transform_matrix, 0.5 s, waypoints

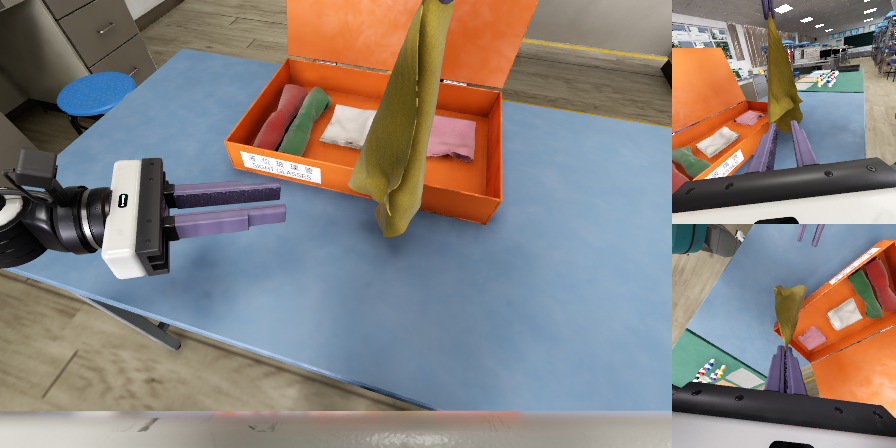R 432 -86 375, 18 -39 -90, 92 40 1, 2. L 385 77 162, 28 -94 -20, -96 -29 0, 25. Base. Head 0 55. Camera 142 0 461, 57 0 -82, 0 -100 0
right matrix: -0.361 0.916 0.178 0.432 0.829 0.402 -0.388 -0.086 -0.427 0.007 -0.904 0.375; gripper: 0.002
left matrix: 0.055 -0.957 0.283 0.385 -0.195 -0.289 -0.937 0.077 0.979 -0.004 -0.203 0.162; gripper: 0.025
base: 0.000 0.000 0.000
head: -0.001 0.959

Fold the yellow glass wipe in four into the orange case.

right matrix: -0.102 0.993 0.054 0.429 0.905 0.115 -0.409 -0.092 -0.413 0.008 -0.911 0.375; gripper: 0.000
left matrix: 0.067 -0.952 0.299 0.385 -0.209 -0.306 -0.929 0.065 0.976 0.000 -0.219 0.166
